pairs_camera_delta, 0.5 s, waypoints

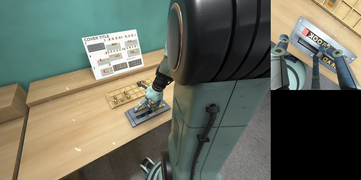R 68 91 638, -25 68 69, 82 -23 52, 67, tips 0 -87 145, 16 9 147, -17 9 148. Base. Camera 577, 0 -72 -69

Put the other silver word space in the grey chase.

position x=+7 y=+14 z=-6 rotation rx=+0.2 ry=-0.5 rz=-0.4 grip=-15 thumb thumb_x=+0 thumb_y=+0 thumb_z=+0 index index_x=-9 index_y=+0 index_z=-3 middle middle_x=+8 middle_y=-2 middle_z=-3
